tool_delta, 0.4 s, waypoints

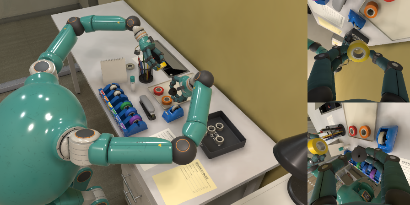R 89 837 986, -43 71 56, 31 69 -65, 31, tips 0 -25 145, 12 24 146, -12 24 147. L 28 782 1115, 54 58 -60, 54 30 78, 46, tips 0 32 146, 12 -31 147, -12 -31 147. Base. Camera 985, 0 68 74, 100 0 0

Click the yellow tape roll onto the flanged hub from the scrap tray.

R472414496551493492485t500509497i500494499m500493498 L492454407515454531485t500483496i500514497m500515496 B500500500
